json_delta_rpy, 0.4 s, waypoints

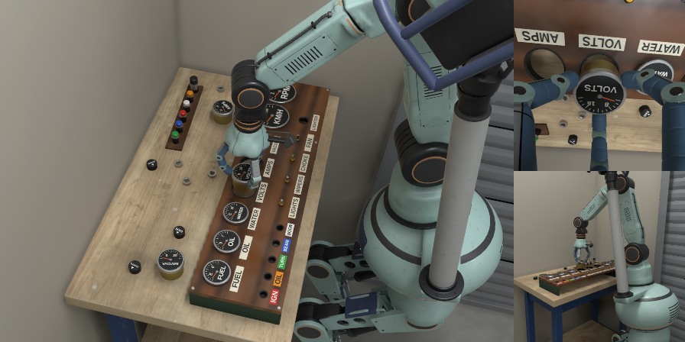R 332 77 120, 0 0 -100, 42 91 0, 51, tips 0 -33 146, 29 17 146, -31 18 146. Camera 172 896 1084, 11 -65 -75, -97 -22 5

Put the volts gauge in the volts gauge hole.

{"arm": {"position": {"x": -0.8, "y": -0.9, "z": -16.5}, "rotation": {"roll": -0.1, "pitch": -0.1, "yaw": -0.5}, "grip": 0.26, "thumb": {"thumb_x": 0.0, "thumb_y": 15.9, "thumb_z": -5.4}, "index": {"index_x": -19.0, "index_y": -12.0, "index_z": -8.0}, "middle": {"middle_x": 21.0, "middle_y": -13.0, "middle_z": -8.0}}}
